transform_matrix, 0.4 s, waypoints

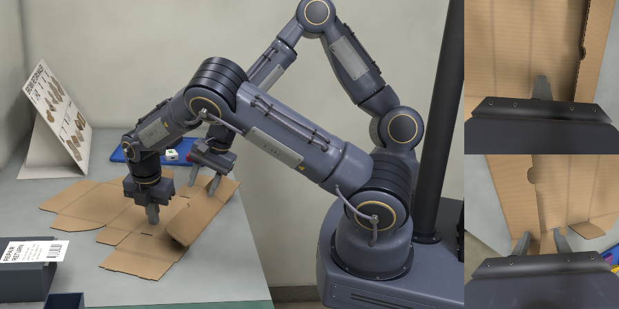R 515 -77 46, 30 1 -95, 95 0 30, 48. L 571 81 17, 2 -26 -96, -100 0 -2, 0. Base. Camera 19 1105 632, 31 -88 -36, -94 -34 4
right matrix: -0.006 0.953 0.304 0.515 1.000 0.005 0.006 -0.077 0.005 0.304 -0.953 0.046; gripper: 0.048
left matrix: 0.000 -1.000 0.019 0.571 -0.965 -0.005 -0.262 0.081 0.262 -0.018 -0.965 0.017; gripper: 0.000
base: 0.000 0.000 0.000

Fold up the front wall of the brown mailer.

right matrix: -0.002 0.950 0.311 0.516 1.000 0.001 0.002 -0.079 0.001 0.311 -0.950 0.025; gripper: 0.050
left matrix: 0.008 -1.000 0.004 0.569 -0.965 -0.009 -0.262 0.081 0.262 -0.002 -0.965 0.003
